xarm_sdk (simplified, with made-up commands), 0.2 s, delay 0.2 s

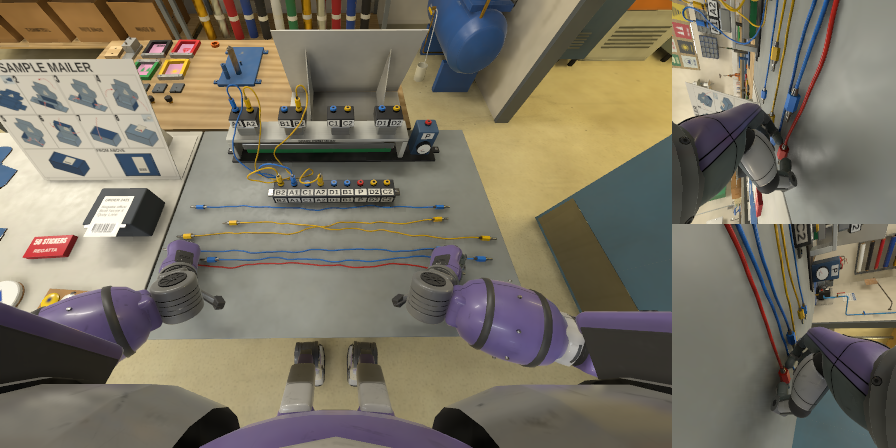R 266 -302 2, -11 -70 -71, 99 -13 -2, 14, tips 17 26 106, 17 67 108, 7 43 74, -10 41 66. L 283 403 1, -2 71 -71, -100 0 2, 13, tips 17 -27 106, 17 -67 107, 6 -43 74, -10 -40 66. Base. Head 0 63. Camera 117 0 560, 45 0 -89, 0 -100 0
right.set_servo_cartesian([266.0, -301.9, 1.5, -178.0, 45.1, 83.7])
right.set_gripper_position(124)
right.move_thumb(17.2, 26.3, 106.3)
right.move_index(17.2, 67.4, 107.5)
right.move_middle(6.5, 43.1, 74.4)
right.move_ring(-9.9, 40.6, 65.7)
left.set_servo_cartesian([283.3, 403.0, 1.4, 178.0, 45.0, -91.3])
left.set_gripper_position(116)
left.move_thumb(17.2, -26.8, 106.1)
left.move_index(17.3, -66.7, 107.4)
left.move_middle(6.1, -43.2, 73.9)
left.move_ring(-10.2, -40.2, 65.8)
base.move(0.0, 0.0, 0.0)
head.move(0.1, 63.0)

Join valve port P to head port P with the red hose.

right.set_servo_cartesian([265.5, -300.6, -1.3, -177.2, 45.0, 84.5])
right.set_gripper_position(59)
right.move_thumb(17.2, 31.3, 106.3)
right.move_index(17.2, 62.4, 107.5)
right.move_middle(6.5, 43.1, 74.0)
right.move_ring(-9.9, 40.6, 65.4)
left.set_servo_cartesian([281.4, 403.9, -2.4, 177.0, 45.0, -92.0])
left.set_gripper_position(56)
left.move_thumb(17.2, -31.8, 106.1)
left.move_index(17.3, -61.2, 107.5)
left.move_middle(6.0, -43.2, 74.1)
left.move_ring(-10.2, -40.3, 65.8)
head.move(0.2, 62.8)
